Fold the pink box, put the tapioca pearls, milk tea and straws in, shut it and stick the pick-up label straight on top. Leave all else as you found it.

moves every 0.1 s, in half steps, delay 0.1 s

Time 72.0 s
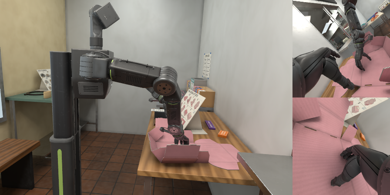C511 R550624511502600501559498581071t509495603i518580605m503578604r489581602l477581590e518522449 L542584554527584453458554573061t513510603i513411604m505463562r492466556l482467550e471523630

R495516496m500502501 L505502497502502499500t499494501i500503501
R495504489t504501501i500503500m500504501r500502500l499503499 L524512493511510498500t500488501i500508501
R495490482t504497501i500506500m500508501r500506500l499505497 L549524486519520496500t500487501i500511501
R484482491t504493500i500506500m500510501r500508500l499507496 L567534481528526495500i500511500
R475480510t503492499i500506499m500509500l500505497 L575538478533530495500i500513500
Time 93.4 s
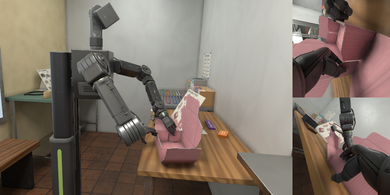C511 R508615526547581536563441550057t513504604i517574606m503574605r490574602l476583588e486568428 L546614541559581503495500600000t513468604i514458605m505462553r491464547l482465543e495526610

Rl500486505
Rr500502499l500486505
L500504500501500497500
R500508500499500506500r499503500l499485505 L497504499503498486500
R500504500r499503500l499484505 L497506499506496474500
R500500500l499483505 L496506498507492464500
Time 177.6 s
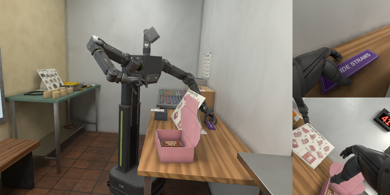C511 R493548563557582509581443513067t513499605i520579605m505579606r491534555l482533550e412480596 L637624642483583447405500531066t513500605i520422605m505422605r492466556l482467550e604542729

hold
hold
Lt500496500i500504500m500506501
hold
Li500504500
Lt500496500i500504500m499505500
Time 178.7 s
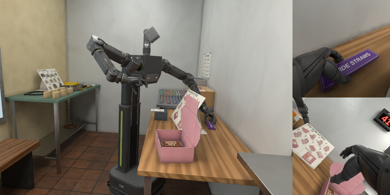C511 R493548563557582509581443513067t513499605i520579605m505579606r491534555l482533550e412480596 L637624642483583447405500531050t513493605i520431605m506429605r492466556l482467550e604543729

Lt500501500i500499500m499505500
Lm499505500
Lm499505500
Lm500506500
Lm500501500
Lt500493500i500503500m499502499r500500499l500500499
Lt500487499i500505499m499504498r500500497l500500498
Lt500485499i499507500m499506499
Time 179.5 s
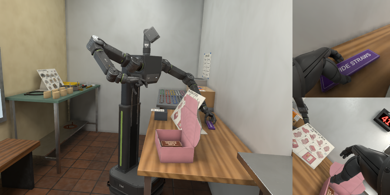C511 R493548563557582509581443513067t513499605i520579605m505579606r491534555l482533550e412480596 L637624642483583447405500531047t513492605i520432605m506433605r492466555l482467550e604543729

Lm499507499l501500498
Lt501486499i499508500m499509499r500500498l501500498
Li500508499r500500498
Lm500509498r500500498l500500498
Lr500500498l500500498
hold
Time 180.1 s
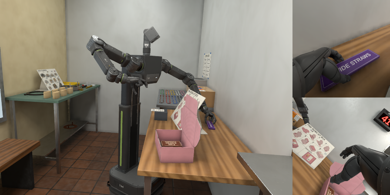C511 R493548563557582509581443513067t513499605i520579605m505579606r491534555l482533550e412480596 L637624642483583447405500531045t513491605i520433605m506434605r492467551l482467546e604543729

Lr500500498l500500498
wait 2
L500490500r500499499l500499499
L500476500
L501446504
L500418507
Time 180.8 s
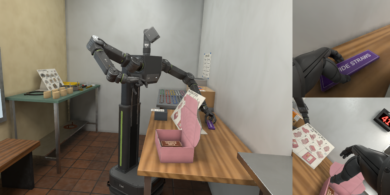C511 R493548563557582509581443513067t513499605i520579605m505579606r491534555l482533550e412480596 L637621642483583447405500531045t513491605i520434605m506434605r492466548l482466544e605540730

L500392510i499506499r500499499l500499499e521416531
L500376510t500486498i499502500m500509498e520406533
L500364510e515398536
L500358510e509396535
L497354509m500510498r499499499e504396534
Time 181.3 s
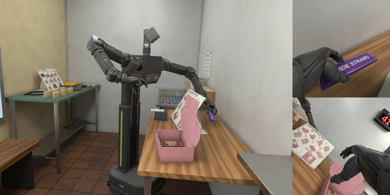C511 R493548563557582509581443513067t513499605i520579605m505579606r491534555l482533550e412480596 L638598643483583447405500530043t513490605i520436605m505433606r492465547l482465543e608524736

Re498500501 L497352509e498400536
L498352508e490406536
L497350509e486418536
L496350508e483432536
L491350508e480440535
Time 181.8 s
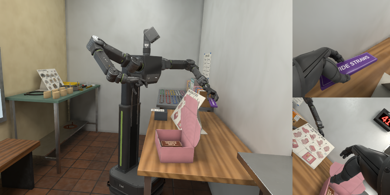C511 R493548563557582509581443513067t513499605i520579605m505579606r491534555l482533550e412480596 L637570645483583447405500530043t513490604i520435605m505433606r491464547l481465543e606507743

L486352505e480444531
L478354503e479444526
L473354499
L471362500
L477398501
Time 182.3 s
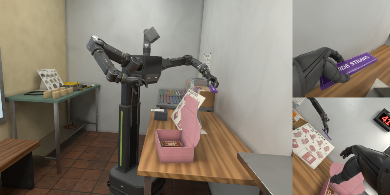C511 R493548563557582509581443513067t513499605i520579605m505579606r491534555l482533550e412480596 L634543645483583447405500530043t513490604i520435605m505433606r491464547l481465543e603496749

L484438501t499488499m500511497
hold
hold
hold
hold
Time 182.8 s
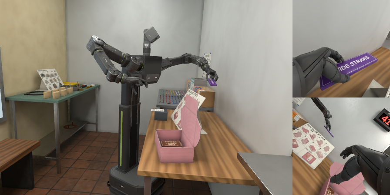C511 R493548563557582509581443513067t513499605i520579605m505579606r491534555l482533550e412480596 L632535645483583447405500531043t513490605i520436605m505433606r491464547l481465543e602494749

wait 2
B500499501
B499495502
B498489505
B497483508
B496478512
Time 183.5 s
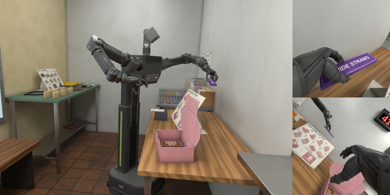C511 R492548562556582510581443514067t513499605i520579605m505579606r491534555l482533550e410480593 L631535645483583447405500530043t513490605i520436605m505433606r491464547l481465543e598494748

B495472514
B494467517
B493462519
B492457522
B492452524
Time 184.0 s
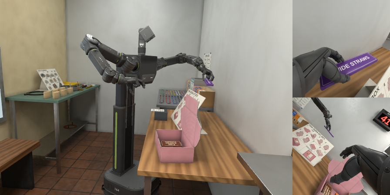C511 R487548550556582513580443519067t513499605i520579605m505579606r491534555l482533550e403480575 L621535641486583446403500524043t513490605i520436605m505433606r491464547l481465543e581494742

B491448526
B491444528
B490441530
B490438532
B489435533
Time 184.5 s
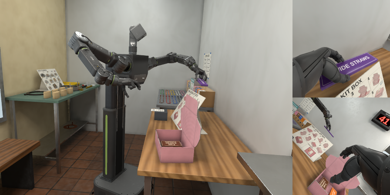C511 R481548529554582519577443527067t513499605i520579605m505579606r491534555l482533550e394480545 L604535633492583445401500514043t513490605i520436605m505433606r491464547l481465543e553494729

B489432534
B488430535
B488428536
B488427537
B489427537
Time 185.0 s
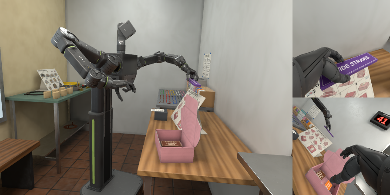C511 R475548502551582525573443536067t513499605i520579605m505579606r491534555l482533550e387480506 L584535621499583444400500501043t513490605i520436605m505433606r491464547l481465543e521494710

B489427537
B489427536
B488428536
B488430536
B489431535
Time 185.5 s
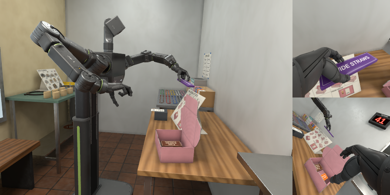C511 R473548473547582532568443546067t513499605i520579605m505579606r491534555l482533550e386480466 L566535606506583445401500488043t513490605i520436605m505433606r491464547l481465543e492494686

B489433534
B489436532
B490439531
B491442529
B491446527
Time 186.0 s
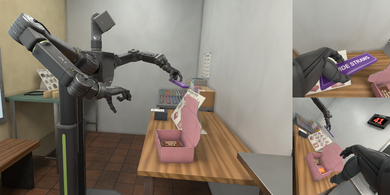C511 R475548448543582538562443554067t513499605i520579605m505579606r491534555l482533550e389480431 L551535590513583446403500476043t513490605i520436605m505433606r491464547l481465543e468494661

B491451525
B492455523
B493460521
B494464518
B495470515
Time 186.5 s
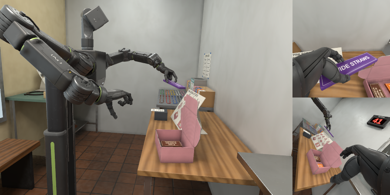C511 R478548430540582541557443559067t513499605i520579605m505579606r491534555l482533550e393480407 L542535578518583447405500468043t513490605i520436605m505433606r491464547l481465543e454494643

B495475512
B496481510
B497486507
B499492504
hold
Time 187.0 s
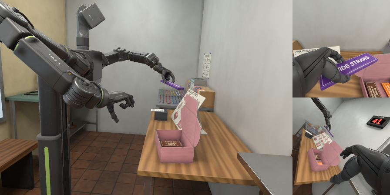C511 R479548422538582543555443561067t513499605i520579605m505579606r491534555l482533550e396480397 L538535572520583448406500465043t513490605i520436605m505433606r491464547l481465543e448494635

hold
hold
Lt499487499m501511497
hold
hold
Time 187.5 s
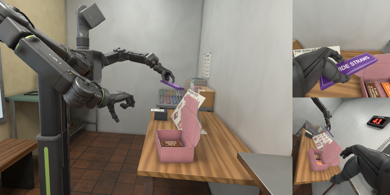C511 R480548422538582542555443561067t513499605i520579605m505579606r491534555l482533550e396480397 L538535573519583448406500465043t512490605i520436605m505433606r491464547l481465543e449494635

hold
L498500501
hold
hold
hold
L485526467500508500500
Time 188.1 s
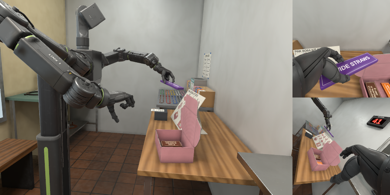C511 R480548422538582543555443561067t513499605i520579605m505579606r491534555l482533550e396480397 L538535573520583448406500465043t512490605i520436605m506433606r491464547l481465543e449494635

L471554433500514500500
L461578403500520500500
L459588390500524500500
L461592386500524500500e565524468
L467596387500524500500t501487499i499502500e574530459
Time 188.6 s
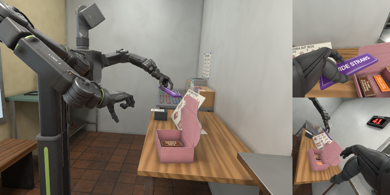C511 R480548422538582543555443561067t513499605i520579605m505579606r491534555l482533550e396480397 L532548557513583446403500476043t512490605i520436605m506433606r491464547l481465543e456497632

L479598391498524501500e582538449
L494602395497524499500e584548443
L511606398497524499500
L525608401499522498500
L536610403500522500500
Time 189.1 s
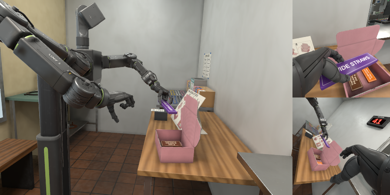C511 R480548422538582542555443561067t513499605i520579605m505579606r491534555l482533550e396480397 L531568536505583444400499491043t512490605i520436605m506433606r491464547l481465543e472506621

L542612406500520500500
L545614406499520498500e569572402
L544608412499520498500e559568402
L534580436e540552424
L519544463
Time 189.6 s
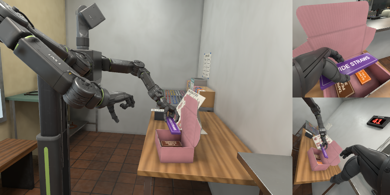C511 R480549422538582543555443561067t513499605i520579605m505579606r491534555l482533550e395480398 L539589519497583444400499505043t512490605i520436605m506433606r491464547l481465543e485519604

hold
L502504499t502487498
hold
hold
L501524504
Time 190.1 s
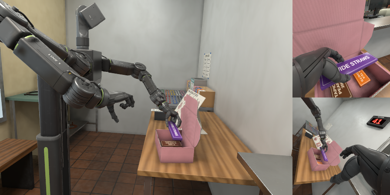C511 R480548422538582543555443561067t513499605i520579605m505579606r491534555l482533550e396480397 L540591517497583444400500506043t514490605i520436605m506433606r491464547l481465543e486521601

L501550504500502500500
L499574506
L498586504
L498588504
L497584502t499487499
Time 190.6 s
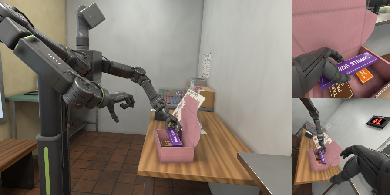C511 R480548422538582543555443561067t513499605i520579605m505579606r491534555l482533550e396480397 L541604517496583444400499507043t514490604i520436605m506433606r491464547l481465543e485531599

L497568502
L497552502
L497538502
L497530502
hold
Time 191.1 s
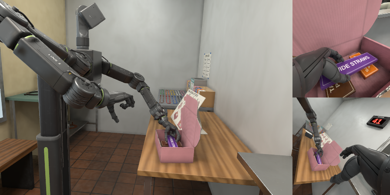C511 R480548422538582543555443561067t513499605i520579605m505579606r491534555l482533550e396480397 L540615517496583444400499507043t513490605i520436605m506433606r491464547l481465543e483540597

L498510501
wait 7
L499498503
hold
hold
hold
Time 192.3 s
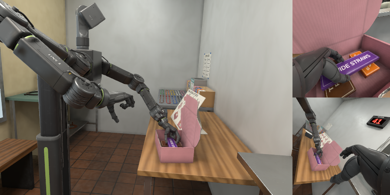C511 R480548422538582543555443561067t513499605i520579605m505579606r491534555l482533550e396480397 L541616517496583444400500507043t513490605i520436605m506433606r491464547l481465543e483541596

Lt500494500i499501500m500506499
Lt501500500i500500501m500501500
Lt500501500i500499500m500499500
Lt500501500i500498500m500498500
Lt500502500i500497500m500498500
Lt500503500i500496500m500497500
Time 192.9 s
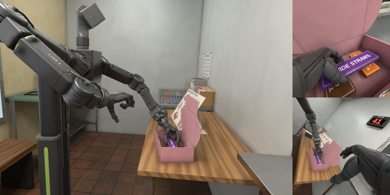C511 R480548422538582543555443561067t513499605i520579605m505579606r491534555l482533550e396480397 L541616517496583444400500507048t513492605i520434606m506431606r491464547l481465543e483541596

Lt500507500i500490500m500492500r500501503l500501503
Lt500505499m500493499
Lt500503500m500496499r500501506l501502505
Lr500501504l500500503
Lr500500503
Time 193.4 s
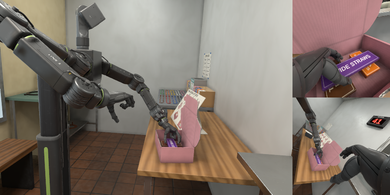C511 R480548422538582543555443561067t513499605i520579605m505579606r491534555l482533550e396480397 L541616517496583444400500507062t513498605i520425606m506424605r491466552l482467547e483541596

Lr500500502l500500501
hold
Lr500500502
Ll501500501
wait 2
Re489514498 Lr500501500
Re473536496 Ll500501501
Re458560495 Le505492497
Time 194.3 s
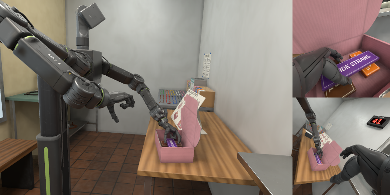C511 R480549422538582543555443561067t513499605i520579605m505579606r491534555l482533550e394482397 L541616517496583444400499507061t513498605i520424606m506424605r491466555l482467549e483541596

Re451576495
Re453586495
Re457590498
Re460592501
Re462596504 L498498501
